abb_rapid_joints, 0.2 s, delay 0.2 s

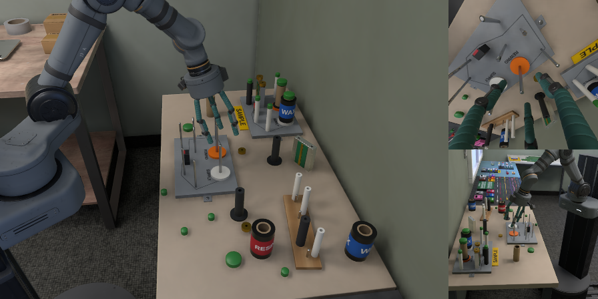R joints -38 53 29 106 -34 41 26, 576 -77 103, 15 -27 -95, 57 81 -14, 77. Torso joints 710. Base. Camera 11 -723 718, 52 58 -62, 75 -66 0
MoveAbsJ [-37.6,52.6,28.7,105.8,-33.5,40.6,26.0], vmax, fine, tool0;
g_MoveTo 76.7;
Set_torso [709.9];
Set_base [0.0,0.0,0.0];

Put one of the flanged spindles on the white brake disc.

MoveAbsJ [-29.1,49.5,20.5,103.7,-27.9,53.2,8.4], vmax, fine, tool0;
g_MoveTo 36.7;
Set_base [-0.2,0.1,0.0];
